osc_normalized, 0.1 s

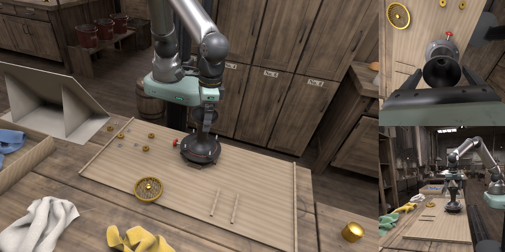R 440 325 186, 1 -1 -100, -92 -39 0, 103. Camera 1011 462 610, -74 -24 -62, -36 93 6

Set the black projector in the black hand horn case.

[0.001, 0.001, 0.003, 0.002, -0.008, 0.000, -1.00]
